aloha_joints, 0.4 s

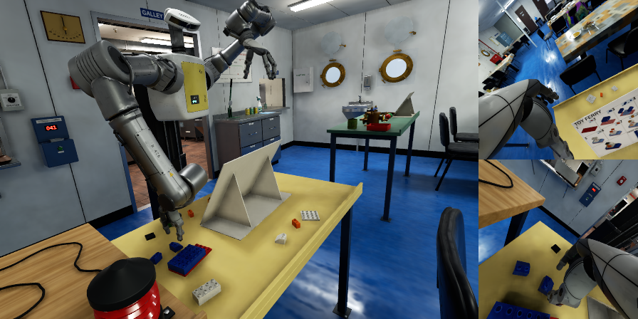R joints 46 84 -111 93 -63 57 19, 237 -491 58, -3 1 -100, -92 40 3, 29, tips 13 19 134, 17 82 136, 6 47 80, -11 43 71. L joints 122 44 -81 114 -87 78 -94, 432 -42 542, -9 5 -99, -97 21 10, 104, tips 9 10 133, 25 -112 135, 6 -113 135, -11 -113 131. Torso joints 821. Base. Camera 683 -1054 477, -32 91 -27, 95 31 -8
[2.121, 0.767, -1.413, 1.998, -1.519, 1.369, -1.648, 1.00, 0.009, 0.010, 0.133, 0.025, -0.112, 0.135, 0.006, -0.113, 0.135, -0.011, -0.113, 0.131, 0.808, 1.467, -1.929, 1.620, -1.094, 0.993, 0.340, 0.28, 0.013, 0.019, 0.134, 0.017, 0.082, 0.136, 0.006, 0.047, 0.080, -0.011, 0.043, 0.071, 0.821, 0.000, 0.000, 0.000]

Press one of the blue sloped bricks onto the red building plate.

[2.121, 0.767, -1.413, 1.998, -1.519, 1.369, -1.648, 1.00, 0.009, 0.010, 0.133, 0.025, -0.112, 0.135, 0.006, -0.113, 0.135, -0.011, -0.113, 0.131, 0.803, 1.422, -1.960, 1.571, -1.065, 0.964, 0.314, 0.20, 0.014, 0.027, 0.133, 0.017, 0.075, 0.134, 0.006, 0.047, 0.079, -0.011, 0.043, 0.071, 0.821, 0.000, 0.000, 0.000]
